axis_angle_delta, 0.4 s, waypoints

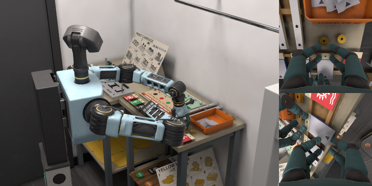R 452 26 14, 47 33 -82, -68 -46 -57, 20, tips 18 -18 131, 19 18 131, -19 18 131, -19 -18 131. L 558 22 24, 17 3 -98, 17 -99 0, 19, tips 19 18 131, 19 -18 131, -19 -18 131, -19 18 130. Base. Camera -222 -1435 1018, 32 84 -44, 93 -36 -2

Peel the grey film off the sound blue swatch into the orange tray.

right position: 0.3 0.0 -0.1; rotation: 0.93 -0.25 -0.28 0.1; gripper: 2.1; thumb: 0.0 0.0 0.0; index: 0.0 0.1 0.0; middle: 0.0 0.0 0.0; ring: 0.0 0.0 0.0
left position: 0.0 0.0 -0.4; rotation: -0.63 -0.52 0.57 0.1; gripper: 1.9; thumb: 0.0 0.0 0.0; index: 0.0 0.0 0.0; middle: 0.0 -0.1 0.1; ring: 0.0 0.0 0.0
base: 0.0 0.0 0.0
